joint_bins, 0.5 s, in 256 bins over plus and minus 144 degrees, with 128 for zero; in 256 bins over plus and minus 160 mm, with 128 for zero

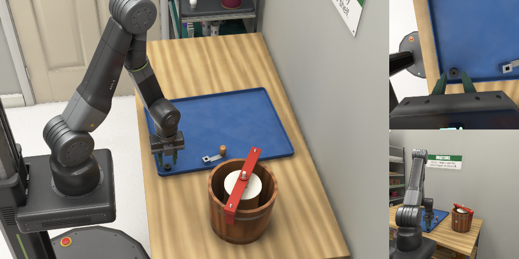R joints -26 42 123 0 16 -68, 357 74 843, 0 0 -100, 100 6 0, 35. Torso joints 492. Base. Camera 255 -1119 2204, 11 69 -71, 99 -15 1

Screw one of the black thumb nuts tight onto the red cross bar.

128 130 128 128 126 128 82 128 128 128 128
